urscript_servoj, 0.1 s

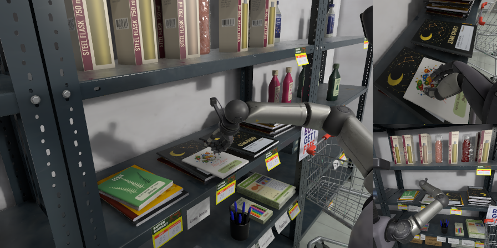R joints 116 47 78 95 74 84 -18, 610 -178 87, 68 35 -64, -1 -87 -49, 27, tips 12 19 104, 18 59 105, 3 59 105, -10 60 102. Torso joints 594. Base. Camera 58 463 459, 68 -66 -32, -70 -71 -5
servoj([2.0191, 0.8170, 1.3637, 1.6519, 1.2837, 1.4606, -0.3186])
rq_move(169)
set_thumb([0.012, 0.019, 0.104])
set_index([0.018, 0.059, 0.105])
set_middle([0.003, 0.059, 0.105])
set_ring([-0.010, 0.060, 0.102])
set_torso([0.594])
set_base([0.000, 0.000, 0.0000])

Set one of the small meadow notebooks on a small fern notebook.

servoj([2.0184, 0.9306, 1.4539, 1.7907, 1.4733, 1.6276, 0.2665])
rq_move(168)
set_thumb([0.012, 0.019, 0.105])
set_middle([0.003, 0.060, 0.105])
set_base([0.000, 0.000, 0.0001])
